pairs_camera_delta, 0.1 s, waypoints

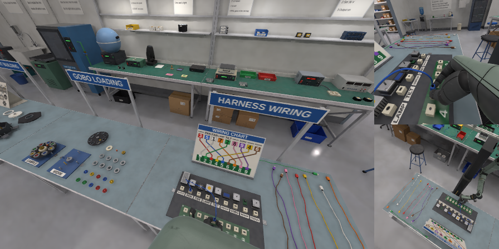R 148 537 728, 27 19 94, 90 29 -31, 1, tips 21 42 149, 22 71 150, 9 54 76, -14 51 68. Base. Head -68 42. Camera 1740, 0 -74 -67

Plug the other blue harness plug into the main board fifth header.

position x=-2 y=-2 z=-2 rotation rx=+0.0 ry=+0.1 rz=+0.2 grip=-1 thumb thumb_x=+3 thumb_y=+20 thumb_z=-7 index index_x=+3 index_y=-20 index_z=-8 middle middle_x=+0 middle_y=+0 middle_z=+0 ring ring_x=+0 ring_y=-1 ring_z=+1 | base forward=+1 left=+0 turn_left=+0.0 | head pan=+0.1 tilt=+0.0
